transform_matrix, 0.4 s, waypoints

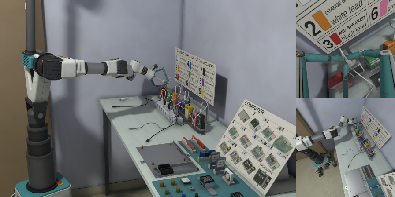R 939 -107 130, 80 -37 -48, -58 -29 -76, 18, tips 0 -15 167, 16 2 166, -13 7 167. Base. Camera -624 -1906 796, 58 76 -31, 80 -60 1
matrix: -0.142 -0.585 0.799 0.939 -0.884 -0.288 -0.368 -0.107 0.445 -0.759 -0.476 0.130; gripper: 0.018; thumb: 0.000 -0.015 0.167; index: 0.016 0.002 0.166; middle: -0.013 0.007 0.167
base: 0.000 0.000 0.000

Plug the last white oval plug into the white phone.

matrix: -0.150 -0.580 0.800 0.936 -0.884 -0.283 -0.371 -0.106 0.442 -0.763 -0.471 0.132; gripper: 0.025; thumb: 0.000 -0.018 0.168; index: 0.016 0.011 0.168; middle: -0.016 0.009 0.168
base: 0.000 0.001 0.000
